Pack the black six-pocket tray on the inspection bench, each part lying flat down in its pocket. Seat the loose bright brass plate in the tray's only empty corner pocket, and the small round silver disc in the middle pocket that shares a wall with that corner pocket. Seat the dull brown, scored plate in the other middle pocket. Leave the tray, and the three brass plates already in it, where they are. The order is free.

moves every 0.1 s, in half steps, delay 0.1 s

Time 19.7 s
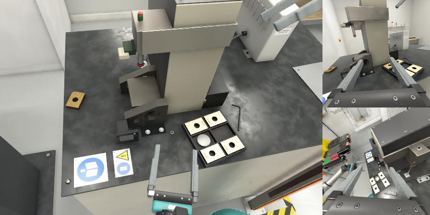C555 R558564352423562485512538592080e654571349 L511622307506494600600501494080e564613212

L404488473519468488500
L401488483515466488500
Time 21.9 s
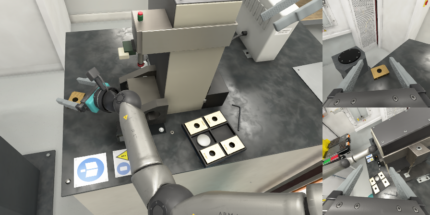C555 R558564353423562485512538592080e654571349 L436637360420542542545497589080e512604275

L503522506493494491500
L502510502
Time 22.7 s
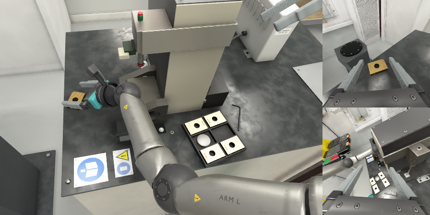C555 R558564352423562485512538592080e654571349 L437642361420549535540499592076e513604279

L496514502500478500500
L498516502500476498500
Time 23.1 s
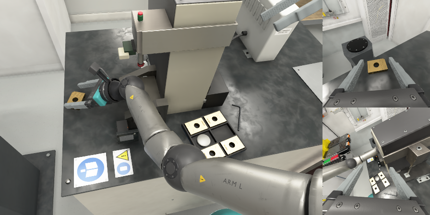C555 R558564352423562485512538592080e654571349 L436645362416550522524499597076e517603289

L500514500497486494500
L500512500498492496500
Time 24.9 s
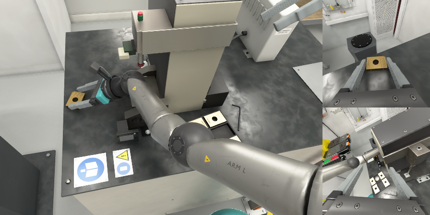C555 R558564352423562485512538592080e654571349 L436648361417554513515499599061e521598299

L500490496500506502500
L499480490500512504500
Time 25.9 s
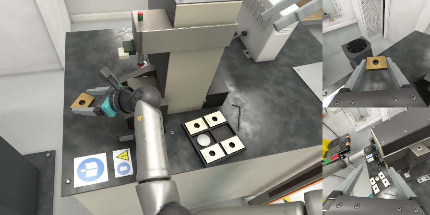C555 R558564352423562485512538592080e654571349 L451629345421552533538499592061e511606261

L571458439
L577468439
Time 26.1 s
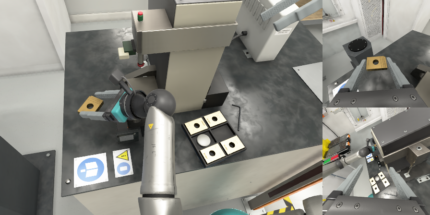C555 R558564352423562485512538592080e654571349 L461624338422552534539499592061e510605250

L582476442
L587486448e524516465
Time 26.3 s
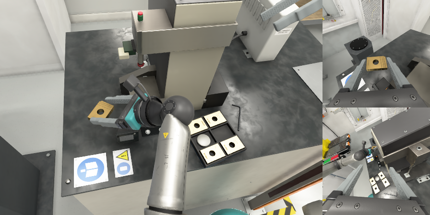C555 R558564352423562485512538592080e654571349 L471621331421552534540500592061e511605245

L592496457e531522476
L597508471500500500500e533528490
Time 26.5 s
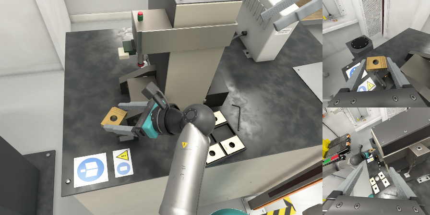C555 R558564352423562485512538592080e654571349 L478621327421552534539500592061e513606243

L599518483500502502500
L600526496500504502500
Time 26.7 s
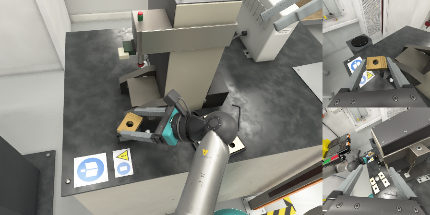C555 R558564352423562485512538592080e654571349 L492623324422552535541500591061e518611242

L599528507502506500500
L600530515502510500500
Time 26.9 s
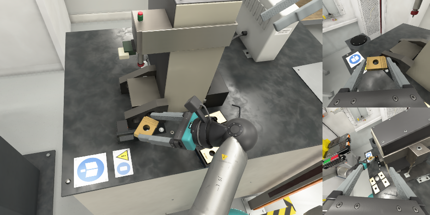C555 R558564352423562485512538592080e654571349 L500625325422551536542500591061e520613243

L601530519500516500500
L601530520500522500500
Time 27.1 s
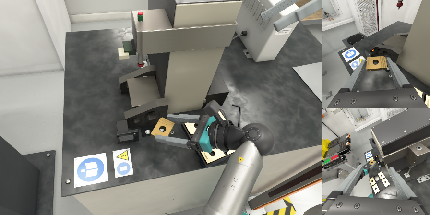C555 R558564352423562485512538592080e654571349 L513630327424551541547500588061e527618246

L601526522500528500500
L597522521500532498500
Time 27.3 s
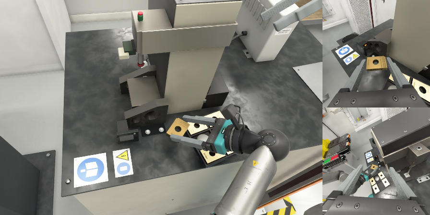C555 R558564352423562485512538592080e654571349 L525633329429551548556500583061e531620246

L589516520500536498500
L583514519500536498500
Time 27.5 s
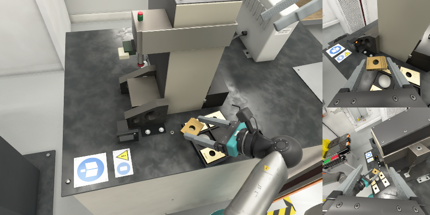C555 R558564352423562485512538592080e654571349 L535635332436552557567500574061e533621246

L574512516498536498500
L570510514498536498500
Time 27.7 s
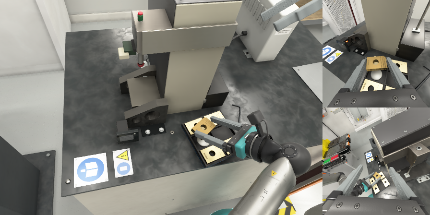C555 R558564352423562485512538592080e654571349 L543637333445553565576500565061e533621245

L564510513500536498500
L556514512500532500500
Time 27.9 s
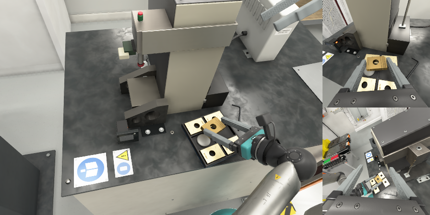C555 R558564352423562485512538592080e654571349 L550638335454553571584500554061e531620245

L543516509498526500500
L529518505498518500500
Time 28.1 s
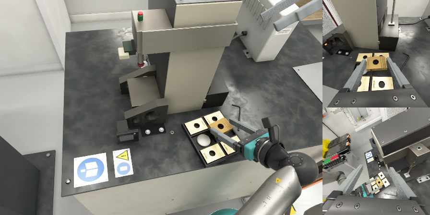C555 R558564352423562485512538592080e654571349 L554639336460554575588500547061e531620245

L516518502500510500500
L506512499
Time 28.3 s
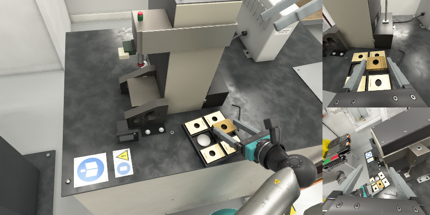C555 R558564352423562485512538592080e654571349 L557642336465554577591500541061e530619245

hold
hold
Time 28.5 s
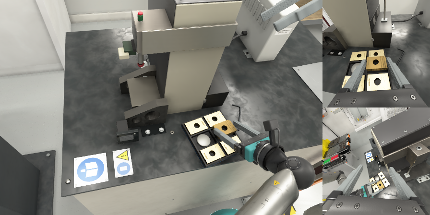C555 R558564352423562485512538592080e654571349 L557642336465554577591500541061e529619244

L500498500
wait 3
L502504500
L504510500
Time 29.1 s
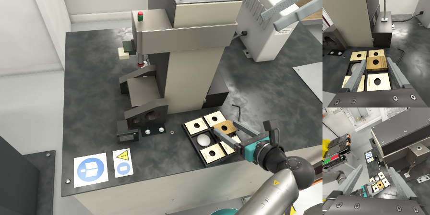C555 R558564352423562485512538592080e654571349 L557643336465554577591500541061e530619244

L502514498
L500516500
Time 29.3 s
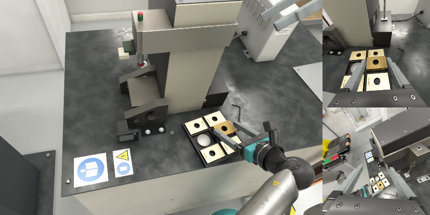C555 R558564352423562485512538592080e654571349 L558644336465554577591500541061e530619244

L500516500500502500500
L500512500
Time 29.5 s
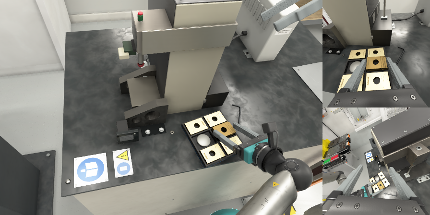C555 R558564352423562485512538592080e654571349 L557646336465554577591500541061e530619244

L500506498
hold
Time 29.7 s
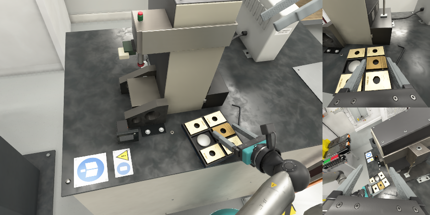C555 R558564352423562485512538592080e654571349 L557647336466554577592500540061e529619244

hold
hold
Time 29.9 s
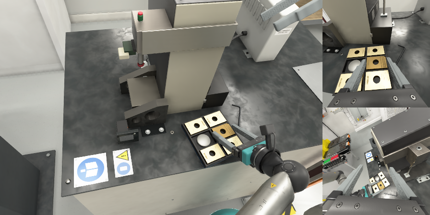C555 R558564352423562485512538592080e654571349 L557648336466554577592500540061e529619243

L500500502500500500510
L500500500500500500506
L500500500
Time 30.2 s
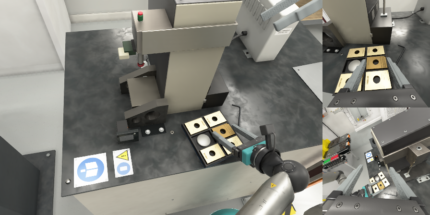C555 R558564352423562485512538592080e654571349 L557647336466554577592500540065e529619244

hold
hold
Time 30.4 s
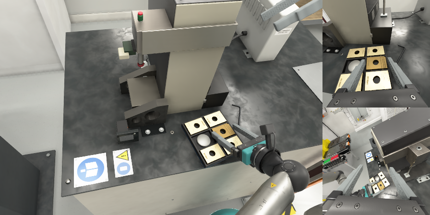C555 R558564352423562485512538592080e654571349 L557647336466554577592500540067e529619244

hold
L502488498502498500500
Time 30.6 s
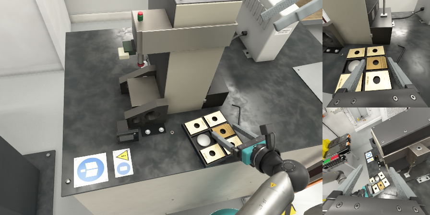C555 R558564352423562485512538592080e654571349 L557647336466554577592500540067e529619244

L502480498
L502484498e493498513
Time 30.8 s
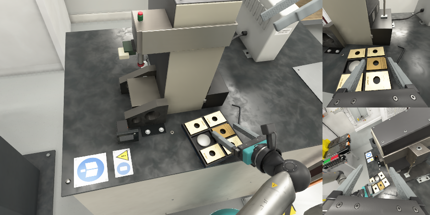C555 R558564352423562485512538592080e654571349 L558646336465554577591500541067e530619244

Le477492529
L500500502e470488538
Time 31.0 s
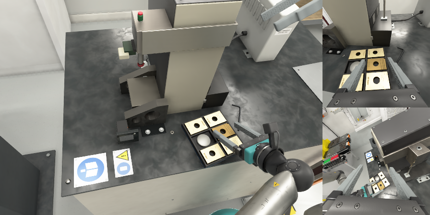C555 R558564352423562485512538592080e654571349 L558644336465554577591500541067e527618246

Le472486539
L502490500500498500513e484492532
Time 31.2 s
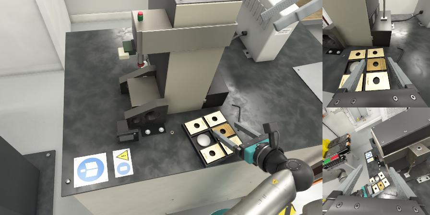C555 R558564352423562485512538592080e654571349 L558644336465553577591500541067e524617251

L506464499502494502500e507506525
L510444501506490503500
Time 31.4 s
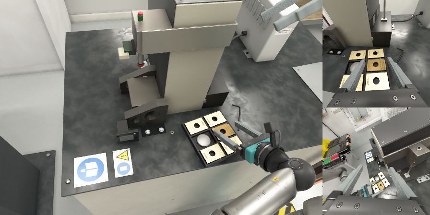C555 R558564352423562485512538592080e654571349 L558641336463553577590500543076e524617253

L512434503509486505500
L512442503509484505500e557532520
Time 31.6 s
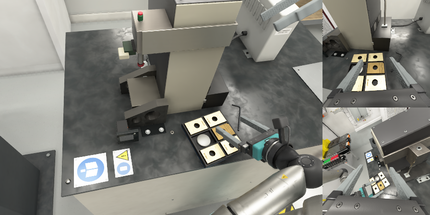C555 R558564352423562485512538592080e654571349 L559636336460550577589500546080e526618254

L510458503506488503500e550524514
L506476501502492502500
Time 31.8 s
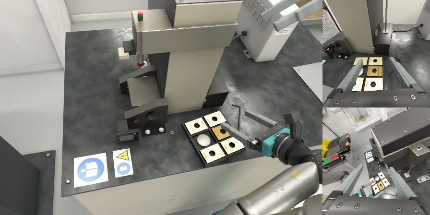C555 R558564352423562485512538592080e654571349 L561629337454547575586500552080e534623257

L502488500
hold
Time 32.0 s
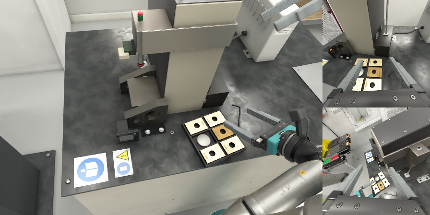C555 R558564352423562485512538592080e654571349 L561627337453547575585500553080e536624258

hold
hold
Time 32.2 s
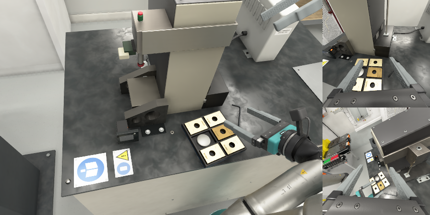C555 R558564352423562485512538592080e654571349 L561627336453547575585500553080e536624258

hold
hold
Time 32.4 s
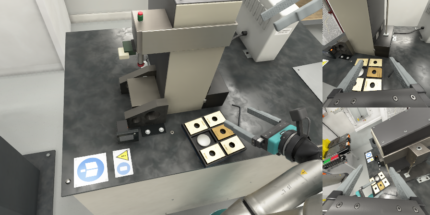C555 R558564352423562485512538592080e654571349 L561627337453547575585500553080e536624258

hold
hold
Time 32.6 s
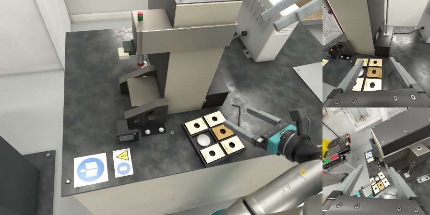C555 R558564352423562485512538592080e654571349 L561627337453547575585500553080e536624258

hold
hold
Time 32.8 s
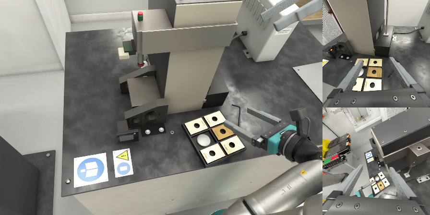C555 R558564352423562485512538592080e654571349 L561627337453547575585500553080e536624258

done
